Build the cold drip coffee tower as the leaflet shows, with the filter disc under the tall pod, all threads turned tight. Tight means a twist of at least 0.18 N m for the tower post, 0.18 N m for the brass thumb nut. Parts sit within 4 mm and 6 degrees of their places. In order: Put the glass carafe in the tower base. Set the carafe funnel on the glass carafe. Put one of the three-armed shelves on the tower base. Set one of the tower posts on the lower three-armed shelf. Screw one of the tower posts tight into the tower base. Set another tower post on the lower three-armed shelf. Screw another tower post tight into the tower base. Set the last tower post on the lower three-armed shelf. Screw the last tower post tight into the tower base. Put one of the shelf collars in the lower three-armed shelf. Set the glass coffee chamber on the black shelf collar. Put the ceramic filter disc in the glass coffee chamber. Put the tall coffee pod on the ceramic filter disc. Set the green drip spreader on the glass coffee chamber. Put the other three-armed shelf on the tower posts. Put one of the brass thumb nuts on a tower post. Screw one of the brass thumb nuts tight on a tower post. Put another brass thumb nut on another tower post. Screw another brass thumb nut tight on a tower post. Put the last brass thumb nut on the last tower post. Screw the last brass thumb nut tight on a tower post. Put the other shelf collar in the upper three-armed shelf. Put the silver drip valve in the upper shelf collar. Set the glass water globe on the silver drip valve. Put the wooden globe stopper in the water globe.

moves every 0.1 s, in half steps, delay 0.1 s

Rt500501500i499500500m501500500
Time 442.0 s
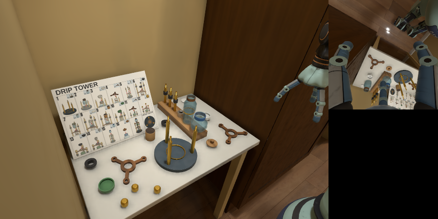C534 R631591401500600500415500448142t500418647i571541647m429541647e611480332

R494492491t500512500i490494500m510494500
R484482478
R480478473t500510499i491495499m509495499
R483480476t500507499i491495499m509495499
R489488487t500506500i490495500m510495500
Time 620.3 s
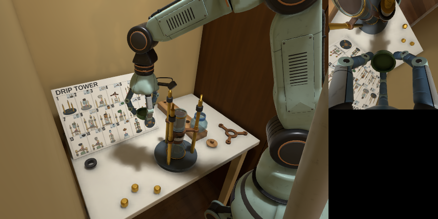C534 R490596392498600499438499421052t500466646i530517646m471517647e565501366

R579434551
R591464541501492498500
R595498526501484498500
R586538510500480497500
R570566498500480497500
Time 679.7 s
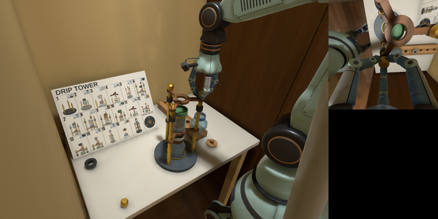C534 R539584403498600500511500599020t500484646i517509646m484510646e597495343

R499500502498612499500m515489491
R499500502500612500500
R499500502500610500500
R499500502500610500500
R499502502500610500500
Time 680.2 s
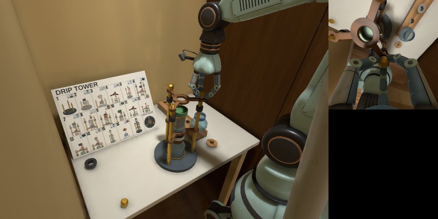C534 R538584403499600500592501539020t500483646i516509646m484510646e597495344

R499502502500608500500
R500500503500612500500
R500500503500602500500
R502502501500562500500
R500500500500522500500
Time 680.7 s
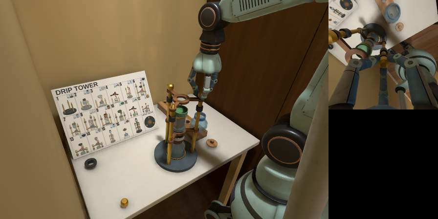C534 R539584403499600500584501446020t500484646i516509646m484510646e597495344

hold
hold
R500502500500496500500t500508497i486494494m512492494
R500502500500490500500t500503499i495498498m504497498
R501500498500478500500t500499500i501500500m499501500
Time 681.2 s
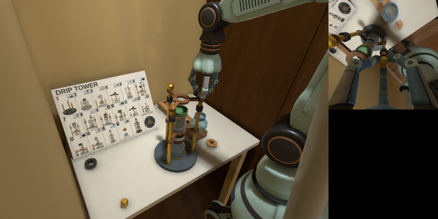C534 R539584403499600500583501444020t500483646i516509646m484509646e597495344

R503500500500460500500t500497500i503501500m498502500
R503500500500428500500t500496500i504502500m497502500
R501500498500402500500m498502500
R501500498500388500500i501501500m500501500
R500500500500384500500t500498500m500501500
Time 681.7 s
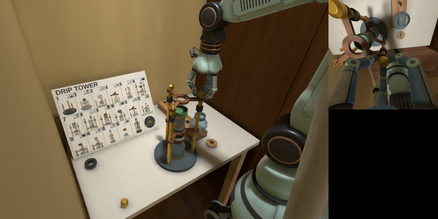C534 R539584403499600500600501504029t500478647i520511647m480512646e597495343

R500500500500384500500
R500500500500384500500m499500500
R500500500502386501500i501500500
R500500500502384501500
R500500500500386500500
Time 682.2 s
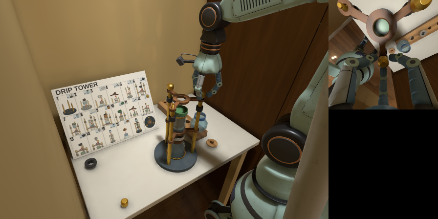C534 R539584403498600500541500591031t500477647i520512647m480512646e597495343

R500500500501386498500
R500500500501386498500
R500500500500386500500
R500500500500386500500
R500500500500386500500
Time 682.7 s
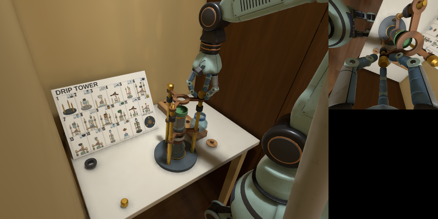C534 R539584403499600500438499578031t500477647i521512647m480512646e597495343

R500500500500384500500
R499500502500384500500
R500500500500386500500
R500500500502384501500
R500500500502384501500
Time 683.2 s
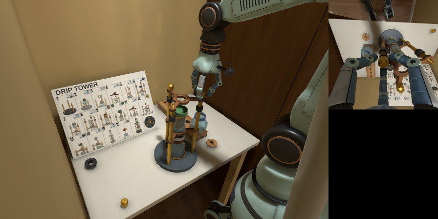C534 R539584403499600500402499480031t500477647i521512647m480512646e597495344

R500500500501384498500
R500500500501384498500
R500500500500386500500
R500500500502386501500
R500500500502386501500
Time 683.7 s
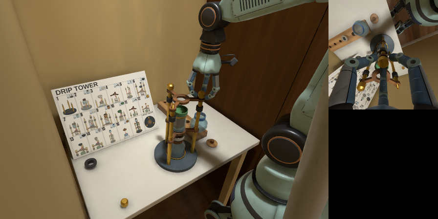C534 R539584403499600500473500404031t500477647i521512647m480512646e597495344

R500500500500384500500
R500500500500392500500
R500500500500436500500
R500500500502476501500
R500500500
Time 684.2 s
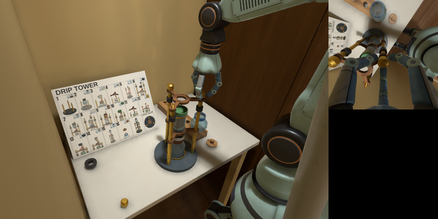C534 R539584403499600500554500416031t500477647i521512647m480512646e597495344

hold
R500500500500502500500t500505500i495498500m504498500
R500500500500506500500
R500500500500510500500t500506500
R500500500500514500500t500501500i495497500m504498500
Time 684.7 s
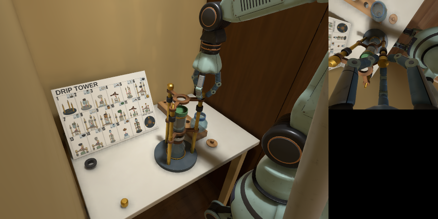C534 R539584403498600500551501414024t500480647i517510647m483511646e597495343

R500500500498520499500t500503499i497498499m502498499
R500500500498532499500t500508496i491495495m508494496
R500500500500548500500t500513493i485492491m513491492
R500500500500574500500t500514493i483492490m515490491
R500500500500600500500t500513494i484492491
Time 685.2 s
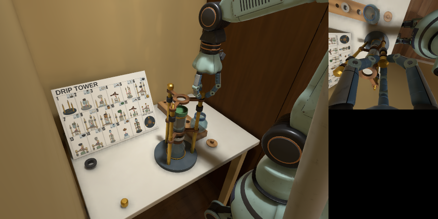C534 R539584403499600500512500401020t500482646i516508646m484510646e597495344

R500500500500610500500
R500498500500614500500
R500498500498614499500i484493492
R500500500497614500500
R500500500500614500500
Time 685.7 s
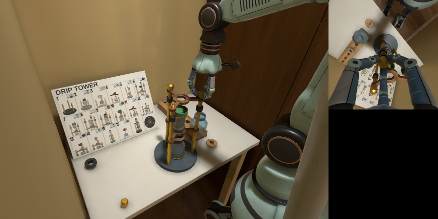C534 R539584403499600500426499433020t500483646i516508646m485510646e597495344

R500498500500612500500
R500498500500614500500
R500500500500614500500
R500500500499612502500m513489492
R500498500499612502500
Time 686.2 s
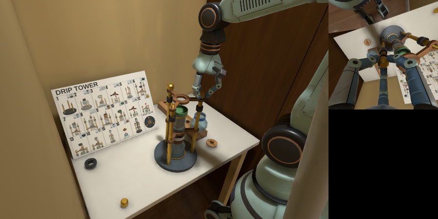C534 R539584403499600501406499534020t500483646i516509646m485510646e597495344

R500500500498614499500
R500500500498614499500
R500498500500614500500
R502498501500612500500
R502500501499614502500
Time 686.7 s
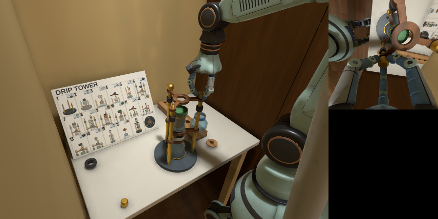C534 R539584403499600500486500599020t500483646i516509646m484510646e597495344

R502500501500614500500
R502498501500614500500
R500500500500612500500
R501500498500614500500
R501498498500612500500
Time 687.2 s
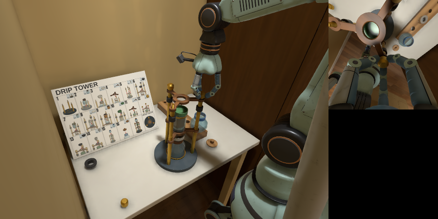C534 R539584403499600500580501560020t500482646i516509646m484510646e597495344

R501500498500614500500
R501500498500614500500i483494491
R500498500500616500500
R500500500499606502500
R501500498499566502500
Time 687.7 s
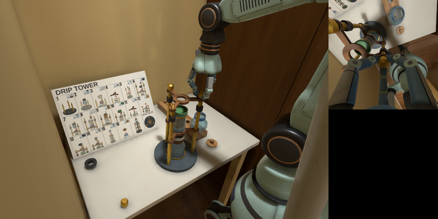C534 R539584403499600500590501457020t500482646i515509646m484510646e597495344

R501498498498522499500
hold
hold
R501498498500494500500t500509496i488495494m510492494
R501500498500488500500t500503498i496498498m504497498
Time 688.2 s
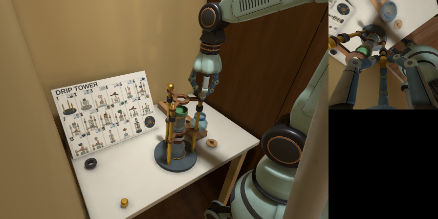C534 R539584403499600500581501441020t500482646i515509646m484509646e597495344

R501500498500478500500t500499500i501501500m499501500
R498498499500460500500t500497500i503502500m498502500
R498498499502428501500t500497500i503502500m497503500
R500500500502400501500m498502500
R500500500500390500500m499500500
